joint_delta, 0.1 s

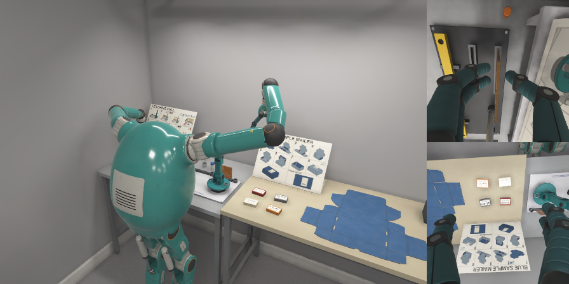R joints 108 110 -66 109 119 -114 -60, 306 -426 448, 0 1 -100, 0 100 1, 126, tips 0 -75 146, 12 74 147, -12 74 147. L joints 74 74 -86 52 -73 69 -9, 501 573 90, 0 1 -100, 100 0 0, 22, tips 0 20 145, 12 -19 147, -12 -18 147. Torso joints 475. Base. Camera -992 -867 985, 80 45 -40, 49 -87 1

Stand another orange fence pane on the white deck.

Ri500500500m500500500 L494495500496500493499491t500495500i500505500m500506500
